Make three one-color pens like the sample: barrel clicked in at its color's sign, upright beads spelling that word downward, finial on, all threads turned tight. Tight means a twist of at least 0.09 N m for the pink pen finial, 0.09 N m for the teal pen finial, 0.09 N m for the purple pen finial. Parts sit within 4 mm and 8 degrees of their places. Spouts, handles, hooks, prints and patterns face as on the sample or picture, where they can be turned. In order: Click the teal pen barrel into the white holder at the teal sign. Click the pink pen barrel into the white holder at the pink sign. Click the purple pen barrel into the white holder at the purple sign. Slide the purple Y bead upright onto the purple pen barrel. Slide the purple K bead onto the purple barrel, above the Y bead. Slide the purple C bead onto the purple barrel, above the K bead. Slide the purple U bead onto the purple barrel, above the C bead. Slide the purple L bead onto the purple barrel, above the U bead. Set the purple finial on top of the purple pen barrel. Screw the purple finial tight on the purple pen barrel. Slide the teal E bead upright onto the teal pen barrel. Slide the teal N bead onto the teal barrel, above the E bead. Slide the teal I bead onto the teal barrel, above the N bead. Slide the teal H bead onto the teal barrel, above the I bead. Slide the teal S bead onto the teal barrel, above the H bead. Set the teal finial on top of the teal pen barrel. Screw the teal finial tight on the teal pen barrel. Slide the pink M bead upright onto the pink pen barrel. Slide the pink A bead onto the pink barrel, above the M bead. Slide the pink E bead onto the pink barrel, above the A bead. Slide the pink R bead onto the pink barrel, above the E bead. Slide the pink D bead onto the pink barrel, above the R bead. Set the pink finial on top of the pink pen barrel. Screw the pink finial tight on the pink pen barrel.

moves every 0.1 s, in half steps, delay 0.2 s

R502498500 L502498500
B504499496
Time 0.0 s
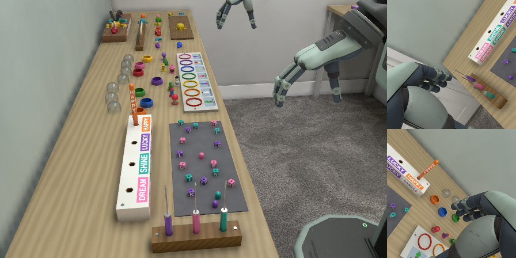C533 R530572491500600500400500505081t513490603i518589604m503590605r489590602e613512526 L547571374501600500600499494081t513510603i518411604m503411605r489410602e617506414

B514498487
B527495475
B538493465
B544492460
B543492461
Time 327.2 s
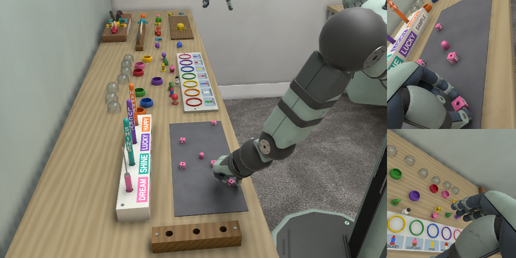C533 R520572552500600500412500547081t513490603i518589604m503590605r489590602e609514552 L523651412517597516571500430009t513476604i513445605m505464562r492466555e557543366

Lt500496500i500504500
Lt500499500i500502500
Lt501495498i501505498m500500498r500500499
Lt501493497i501507497m500500497r500500497
Lt501491498i501508498
Lm500500497
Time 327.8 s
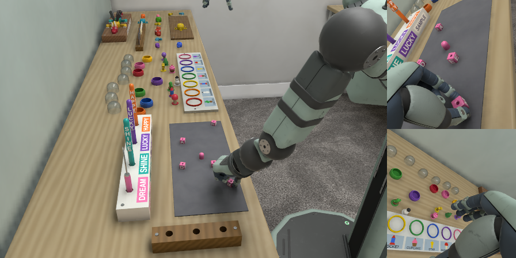C533 R520572552500600500412500547081t513490603i518589604m503590605r489590602e609514552 L523651412517597516571500430004t513472605i513449605m505464562r492466555e557543366

L502498500t500492498m500500497r500500498
Lr500500498
Lm500500497r500500498
L502492500
L502482500m500500498r500499498
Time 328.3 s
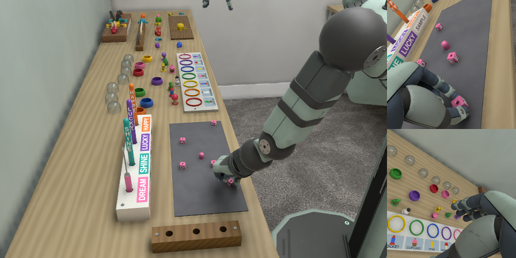C533 R520572552500600500412500547081t513490603i518589604m503590605r489590602e609514552 L523651412517597516571500430003t513472604i513448606m505463557r492466551e557543366

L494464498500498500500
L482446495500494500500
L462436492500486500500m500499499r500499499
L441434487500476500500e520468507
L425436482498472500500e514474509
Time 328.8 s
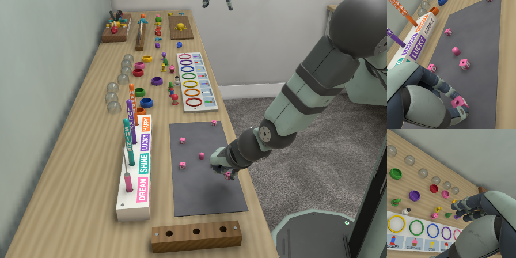C533 R520572552500600500412500547081t513490603i518589604m503590605r489590602e609514552 L520643411516597517573500432003t512472604i513448606m505463555r492465549e560538367

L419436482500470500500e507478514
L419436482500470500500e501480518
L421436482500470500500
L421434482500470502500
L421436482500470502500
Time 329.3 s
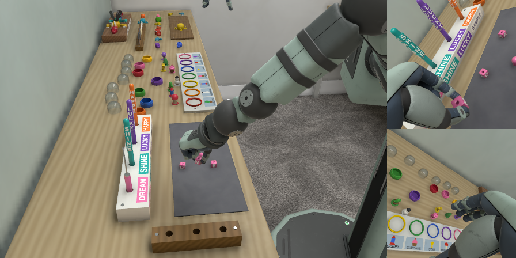C533 R520572552500600500412500547081t513490603i518589604m503590605r489590602e609514552 L500627407512597520588499453003t512471604i513448606m505462554r492464549e563531369

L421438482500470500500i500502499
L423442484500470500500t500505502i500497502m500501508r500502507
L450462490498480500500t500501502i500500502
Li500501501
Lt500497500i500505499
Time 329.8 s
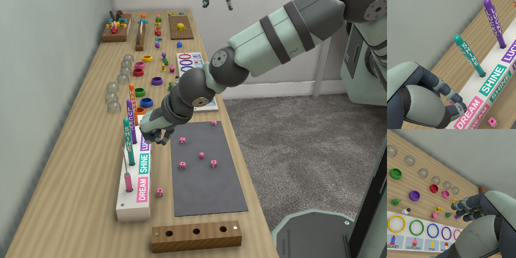C533 R520572552500600500412500547081t513490603i518589604m503590605r489590602e609514552 L478611402506597522598498478000t513467603i514453605m505464558r492466552e561528376

L504498500t500495500
L502500500500496500500t500499500i500501500
L502504500500492500500t500506501i499493501
L504510502500484500500t500513500i499487500
L506516502500476500500t500513500i499487500
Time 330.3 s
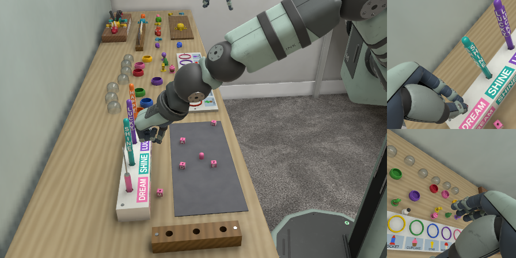C533 R520571552500600500412500547081t513490603i518589604m503590605r489590602e609514552 L478611402506597522598498481000t513466605i514455606m505464562r492466555e560527377

L506520502500470502500
L506524502500466502500
L506524502500464500500
L506526502500462500500
L506526502500462500500
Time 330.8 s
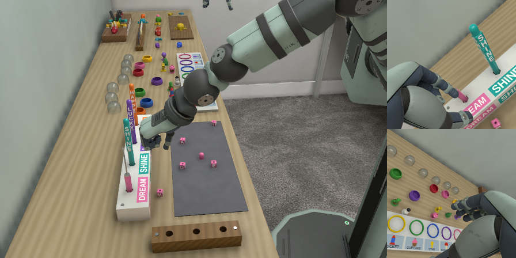C533 R520572552500600500412500547081t513490603i518589604m503590605r489590602e609514552 L478617402500597522600499506014t513479605i513442606m505463562r492466555e559527379

L506526502498462500500
L508524504498462500500
L506524504500464500500
L506526502500464500500
L506526502500462500500
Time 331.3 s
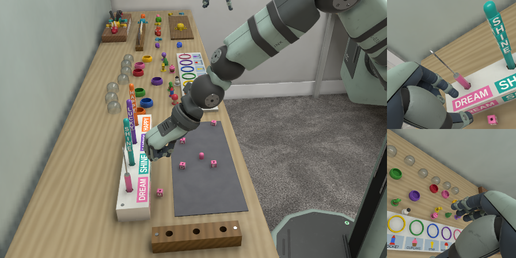C533 R520572552500600500412500547081t513490603i518589604m503590605r489590602e609514552 L479624403493598520592499539014t513480605i513442606m505463562r492466555e555527387

L506526502500462502500
L506524502500462502500
L506524502500462500500
L506526502500464500500
L506526502500464500500
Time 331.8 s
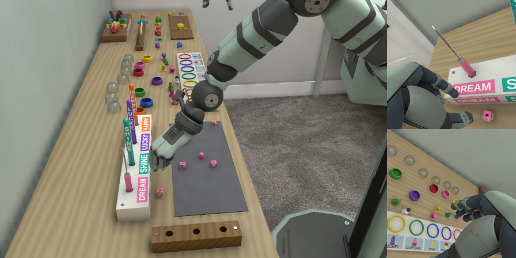C533 R520572552500600500412500547081t513490603i518589604m503590605r489590602e609514552 L480631403486598516574499568014t513480605i513442606m505463562r492466555e549531397

L504526502500462500500
L504526502500462500500
L506526504500462500500
L506526502498462500500
L504526502500464500500
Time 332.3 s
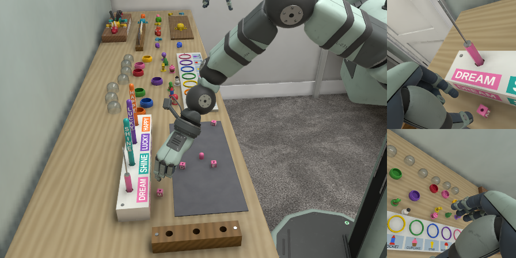C533 R520572552500600500412500547081t513490603i518589604m503590605r489590602e609514552 L480638404482598510547499588014t513480605i513442606m505463562r492466555e544538407

L504524502500466500500
L506522502500468500500
L506518502500474500500
L504510500500484500500
L502504500500492500500
